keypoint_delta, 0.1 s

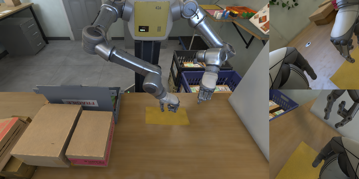R 184 622 485, -1 100 0, 100 1 -6, 25, tips 14 22 134, 17 79 136, 7 47 81, -11 44 71. L 340 549 498, -5 99 -13, 35 13 93, 16, tips 15 -28 134, 17 -74 136, 7 -47 80, -11 -44 72. Base. Camera 682, -1 69 72, 100 1 0

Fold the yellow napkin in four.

R500514500504500499495500500t500500500i499501500m500500499r500500500 L500500500501501504498499496t500500500i500501500m500500500r500500500 B500500500
